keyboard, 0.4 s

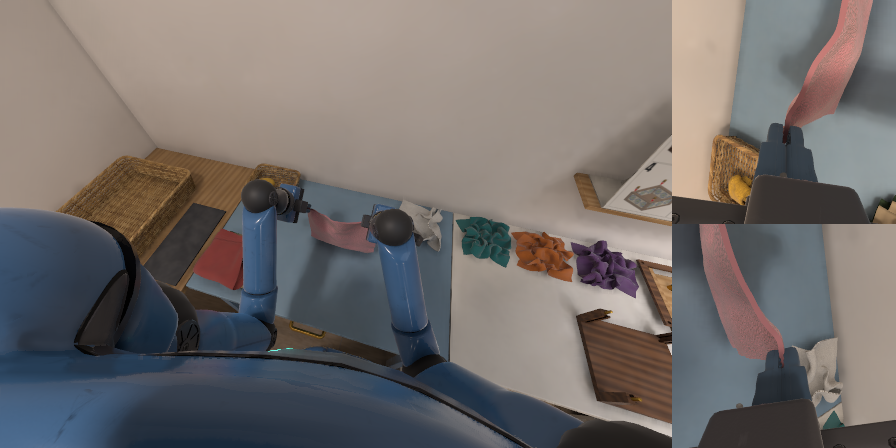R 110 584 394, -2 81 59, 22 -57 79, 3. L -94 584 451, 32 81 49, -22 57 -79, 4. Base. Camera 1610, 0 83 56, 100 0 0

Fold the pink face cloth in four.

R> a6 f26 s30 k2 j1 x3 L> a10 f25 s29 k2 z2
